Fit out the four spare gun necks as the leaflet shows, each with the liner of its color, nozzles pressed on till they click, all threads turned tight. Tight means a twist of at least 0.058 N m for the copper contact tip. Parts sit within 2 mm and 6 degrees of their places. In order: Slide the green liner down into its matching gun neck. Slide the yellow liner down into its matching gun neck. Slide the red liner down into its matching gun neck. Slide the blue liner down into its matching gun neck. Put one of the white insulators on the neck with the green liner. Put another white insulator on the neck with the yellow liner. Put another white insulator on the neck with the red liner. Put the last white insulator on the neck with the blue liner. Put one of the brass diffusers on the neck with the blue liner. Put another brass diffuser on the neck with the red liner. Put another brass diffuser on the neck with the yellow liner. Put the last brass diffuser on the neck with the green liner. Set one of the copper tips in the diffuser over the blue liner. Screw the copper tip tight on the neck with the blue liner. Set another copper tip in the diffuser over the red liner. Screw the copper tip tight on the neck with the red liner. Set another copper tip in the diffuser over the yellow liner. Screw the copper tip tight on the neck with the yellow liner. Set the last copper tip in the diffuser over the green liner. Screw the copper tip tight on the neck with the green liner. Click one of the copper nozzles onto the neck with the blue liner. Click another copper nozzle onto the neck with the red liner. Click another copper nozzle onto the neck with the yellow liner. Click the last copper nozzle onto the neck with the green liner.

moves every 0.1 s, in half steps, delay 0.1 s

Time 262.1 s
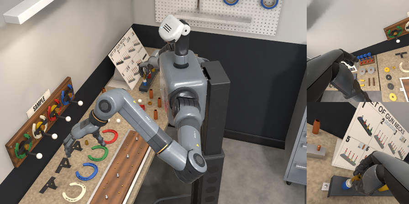C539 R478842740497600502428496569011t517534623i525561624m506560624r486542557e563776664 L437726463500600500599500514096t517513622i529394623m506393625r482393621e528734444

R500512500t501510497i500494498m500495498
R500508500t500503499i500498499m500498499
R500504500t500499500i500501500m500501500
Rt500499500i500501500m500501500
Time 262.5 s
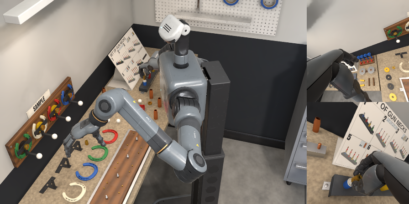C539 R478844740497600502428496569012t516533623i525562624m506561624r487542557e562777664 L436726463500600500599500514096t517513622i529394623m506393625r482393621e528734444

Rt500499500i500502500m500502500
Rt500498500i500502500m500502500
Rt500495500i501505500m500506500r500499501
Rt500495500r500499505
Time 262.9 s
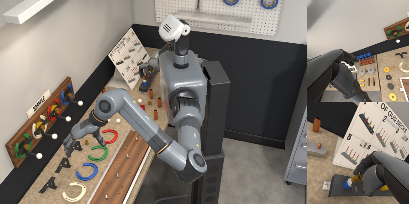C539 R478844740497600502428496569017t516531623i525564624m506563624r487542557e562777664 L436726463500600500599500514096t517513622i529394623m506393625r482393621e528734444

Rr500499505
R500496500t500498500r500499506
R499476499r500499505
R498456496500504500500t501498500i500501500m500501500
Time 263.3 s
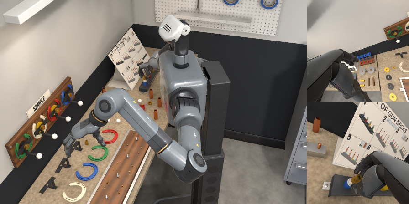C539 R478843740497600502428496569025t516526623i525568624m506568624r487541564e562777664 L436726463500600500599500514096t517513622i529394623m506393625r482393621e528734444

R491452486500516500500r500500502
R480458474499528499500
R461472451499536499500
R446484435500538497500
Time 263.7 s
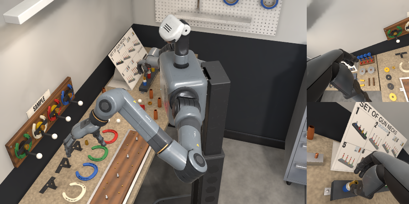C539 R475834736498600502439497579028t517525623i526569624m506569625r487540566e563778661 L437726464500600500599500514096t517513622i529394623m506393625r482393621e527734444

R440496426500538497500e452556467
R441508428499538499500e446552470
R452520443497538500500
R467528462497534500500
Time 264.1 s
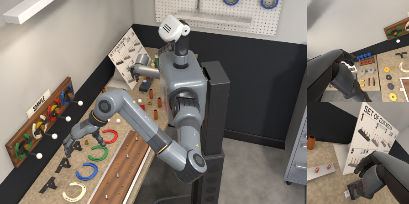C539 R462834721499600501464499593028t517524623i526569624m506569625r487540566e553791654 L436726463500600500599500514096t517513622i529394623m506393625r482393621e527734444

R483522480499520499500
hold
hold
R501500501500500500500
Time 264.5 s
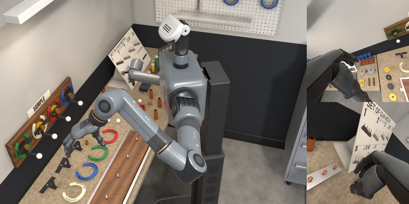C539 R459837717500600500476500597028t517524623i526569624m506569625r487540566e545796650 L436726463500600500599500514096t517513622i529394623m506393625r482393621e528734444

hold
R500500500 B500500501
B497500507
B492500518
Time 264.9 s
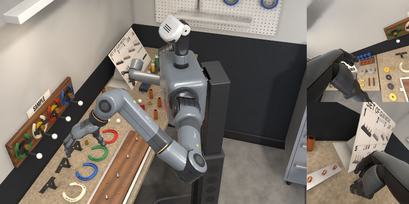C539 R459837717500600500476500597028t517524623i526569624m506569625r487540566e545796650 L437726463500600500599500515096t517513622i529394623m506393625r482393621e528734444

B486500533
R504498498 L510496498 B480499546
L513498498 B476499557
L510498498 B472498564
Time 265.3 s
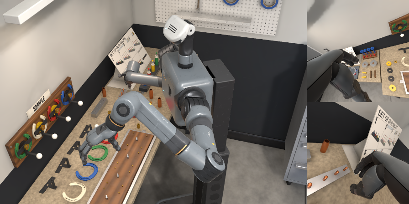C539 R451838709500600500466500594028t517524623i526569624m506569625r487540566e544796651 L455726454501600500597499525096t517513622i529394623m506393625r482393621e544734445

R501498499 B469498570
R497500500 L501498501 B467498575
B466497577
B466497577
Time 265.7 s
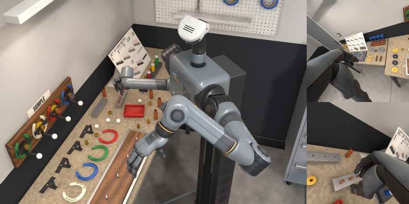C539 R438837690500600500447500585028t517524623i526569624m506569625r487540566e541796653 L497726442500600501589500545096t517513622i529394623m506393625r482393621e583735451

B467497573
B469498567
R499502501 L496500502 B472498560
B476498552
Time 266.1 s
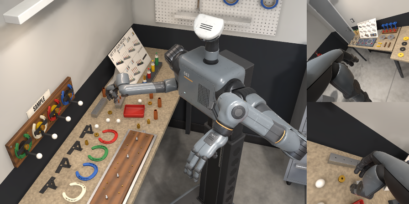C539 R429837668500600500430500571028t517524623i526569624m506569625r487540566e538796655 L541726439500600501577500563096t517513622i529394623m506393625r482393621e624735468

B481499542
L493500499 B486499530
R499502501 B492499517
hold
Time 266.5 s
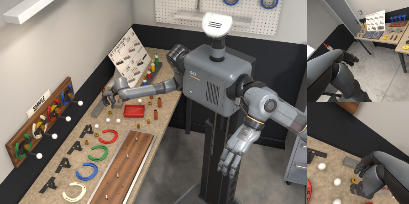C539 R427837656500600500422500562028t517524623i526569624m506569625r487540566e535796656 L564726442500600500569500572096t517513622i529394623m506393625r482393621e646735482

L493502496
hold
R500500500
hold
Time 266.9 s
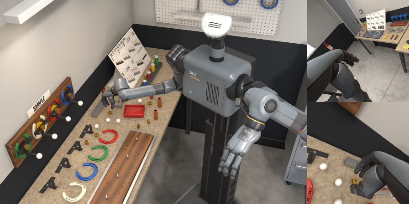C539 R426838656500600500422500562028t517524623i526569624m506569625r487540566e536796656 L563726442500600501569500572096t517513622i529394623m506393625r482393621e648734483

hold
hold
hold
hold
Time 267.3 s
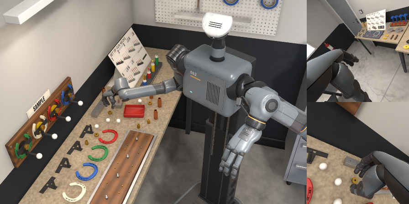C539 R427837656500600500422500562028t517524623i526569624m506569625r487540566e536796656 L564726442500600500569500572096t517513622i529394623m506393625r482393621e648734483

hold
R489502482 B500500500
R478506461
R467512441500504500500
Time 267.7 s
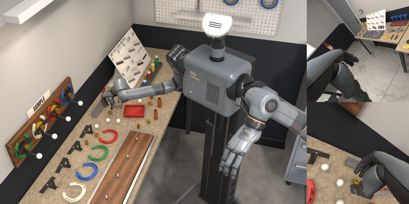C539 R425838653500600500422500562028t517524623i526569624m506569625r487540566e535796655 L564726442500600500569500572096t517513622i529394623m506393625r482393621e648734483

R457516426500510500500
R452518416500516500500
R452520413500520500500e432518438
R453522412500522500500e430512437
